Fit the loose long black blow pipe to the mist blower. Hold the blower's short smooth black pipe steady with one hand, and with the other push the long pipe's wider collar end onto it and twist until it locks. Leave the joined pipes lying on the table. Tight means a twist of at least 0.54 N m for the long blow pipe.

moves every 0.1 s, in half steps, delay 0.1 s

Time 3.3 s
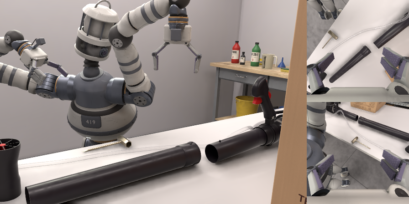C513 R411546532576559471463503407120e314543577 L520532500500600500598500481120e471506534

hold
R503502497499500501500 L499502499500498500500
R506504492496498501496 L496504496500494503496
R512506481490496501500 L493508490501486504500
R518510470486494502493 L492514485501480507494
R527514459480492505500 L488520481502474509500
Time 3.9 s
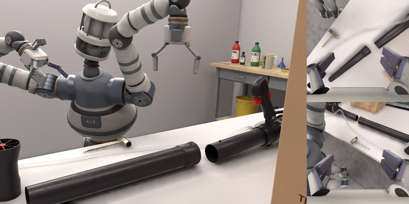C513 R412547530576558470464499407117e315542575 L519532499498600500599502486116e471506533

R533518451473490506500 L484524477502468511500e508506488
R538520444469488507500 L481524474504462513500e508504490
R540520440467488506496 L481524474502462514496e508504490
R541520438467488506500 L481524474502462514500e506506489
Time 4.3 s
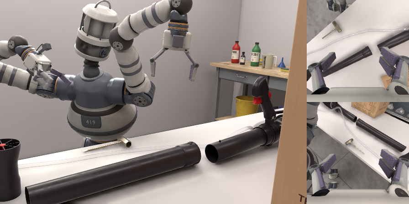C513 R418550521575556467471483406113e318541568 L516537495491600501599509507114e472508531

R540522437467488506500 L480528472502462514500e505508487
R540522437467488506500 L480526472502462514500
R540520437466488504495 L481526474502462514495
R540520437466488504500 L483526472502462514500
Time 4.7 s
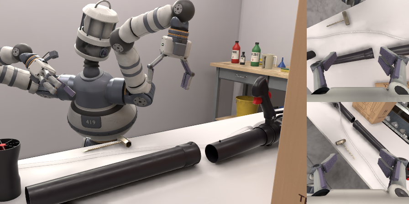C513 R426554509576552462481462410109e322540558 L512542490482598500593517532110e473509528

R540520440466488507500 L483526472502464514500
R540522440467490506500 L483524472504464513500
R540520437467490506496 L481524474502462511496
R540520437467488506500 L481526474501462513500
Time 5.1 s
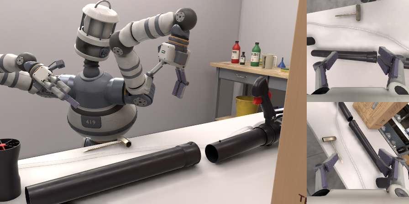C513 R434558497578546458490442419104e328542548 L509547484473596496580524555105e473512525

R540520437466488507500 L481524474502462514500
R541520438464488505500 L483524472502462514500
R540522437467488506495 L483526472504462513496
R538522438467488506500 L481526474502464514500e492504500
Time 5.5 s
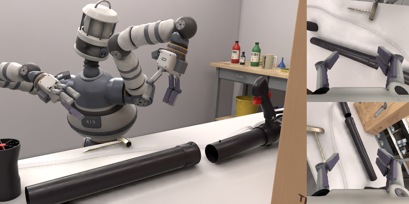C513 R442562485580540455500425433100e336544539 L505552479467594490560529574101e471514523

R538520438467490506500 L481526474502464514500
R540520440467490506500 L483524472501462513500
R540522440467488506500 L483524472502462511496
R539526445467488506500 L482524471504462513500
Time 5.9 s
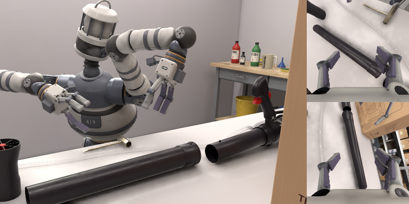C513 R451567473582534454508413451095e344549532 L502557474462591483537532587097e469515522

R539530454469490504500 L483526472504462513500
R534530463473492503500 L483526472504462513500
R530528473477492505500 L481524474502464514497e479518492
R522522480481494503500 L483524472502464514500
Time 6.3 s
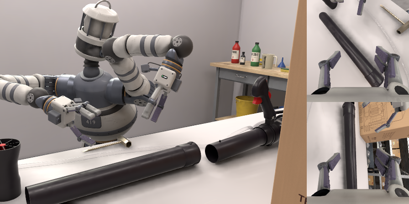C513 R458572464585527455514406470095e352555526 L498562468459588474510532594093e466518521

R515516487489496502500 L486526472502462511500
R509510492 L487530474502462511500
R502502496497500500500 L490532474504462513500
L498534474502462514500
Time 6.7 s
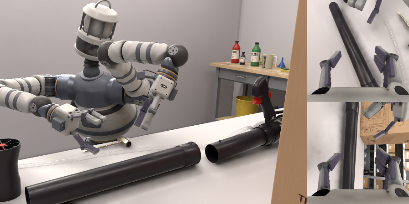C513 R462576461586525455517404479095e356559524 L495567463460585466483530594090e462521520

R500500500 L503536473501464513500
L505536476502466511500e489520491
L505532479504470510500e491522490
L505524485501476507500
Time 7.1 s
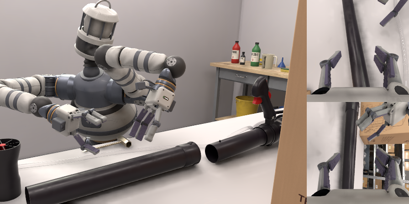C513 R462576461586524455517403480095e356559524 L495574458462582457458525587090e460524519

L503516489500484506500
L502508496500490503500
L501504499
L500502500
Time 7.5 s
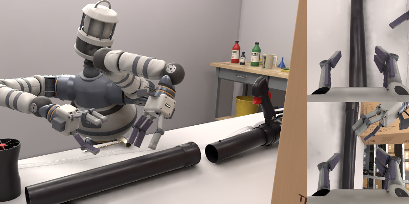C513 R462576461586524455517403480095e356559524 L496578455464581453446522581090e460527518

hold
hold
L500506497500500500491
L500514494500500500487
L499526490
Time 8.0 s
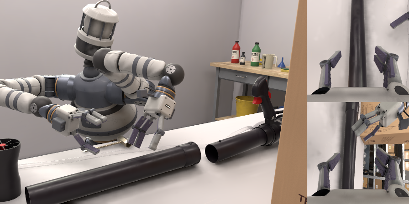C513 R462576461586524455517403480095e356559524 L496579455464581453445522581090e459527517

L499538487500500500486
L499548487
L501550486e498528483
L502544487e504524483
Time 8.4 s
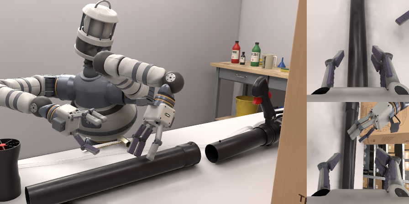C513 R462576461586524455517403480095e356559524 L496585453464581453445522581076e460530515

L502536490e505512490
R500502500 L500524494e507496499
R500500500 L500512497e506490503
Le503492503
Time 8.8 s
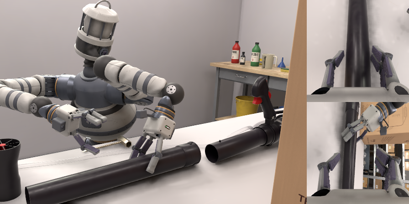C513 R462576461586524455517403480095e356559524 L496593451464581453445522581076e461532513

hold
hold
L500502500500500500460
L500500500500500500460e504490504
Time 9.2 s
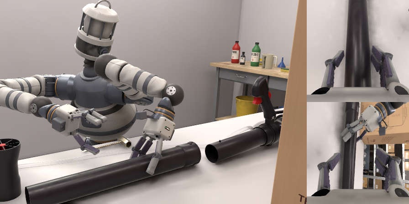C513 R462576461586524455517403480095e356559524 L496593451464581453445522581076e462531513

L500500500500500500460e504490504
Le501492504
L500500500500500500460
L499500499500500500490
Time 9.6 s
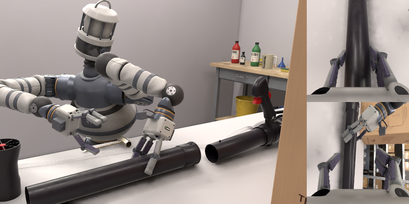C513 R462576461586524455517403480095e356559524 L496593451464581453445522581060e462530514

L500500500500500500490
L500500500500500500490
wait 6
L500496500
L501490501
L505480506
L505472512499502501500
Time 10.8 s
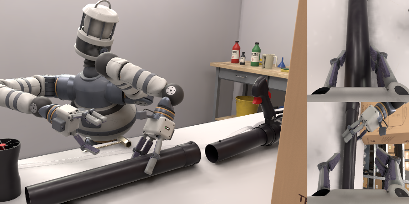C513 R462576461586524455517403480095e356559524 L496593451464581453445522581060e462530514

L506464522497504503500
L504462531497506506500
L502466538497508506500
L498474537495508507500
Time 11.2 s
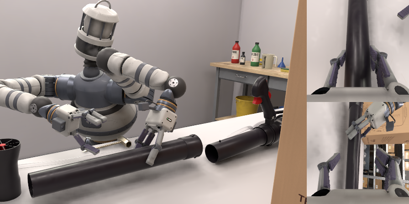C513 R462576461586524455517403480095e356559524 L497587455462580453447523582060e463526516

L497482530497508506500
L495490521498506504500
L497494511500504503500
Le499504499
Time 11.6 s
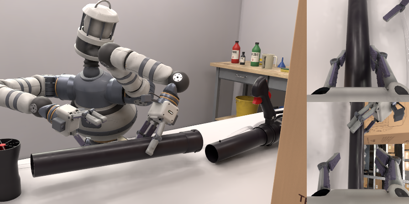C513 R462576461586524455517403480095e356559524 L497583461457578454450523584060e464522519

hold
hold
L500498500499500501500
hold
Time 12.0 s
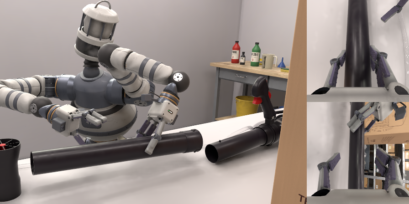C513 R462576461586524455517404480095e356559524 L497583461457577454451522584060e464522519

L500500500
R503502497
R509506495
R523512487
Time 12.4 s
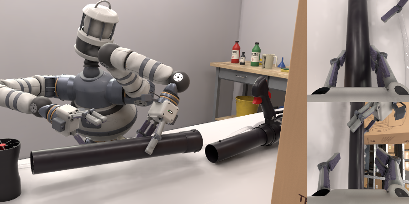C513 R462576461586524455517403480095e356559524 L497583461456577454451523584060e464522519

R538518479501500499500
R552522471501500499496
R561522466
R561520466500502500490
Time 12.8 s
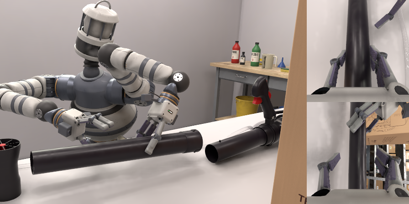C513 R469579458586524455517404479095e363563521 L497583461456577454451523584060e464522519

R555516469
R541512476
R523508484
R510504491
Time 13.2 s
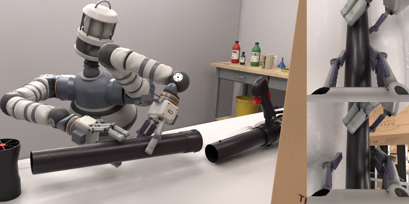C513 R480583452586525455517404479085e376569519 L497583461456577454451523584060e464522519

hold
hold
hold
R500500500500500500460
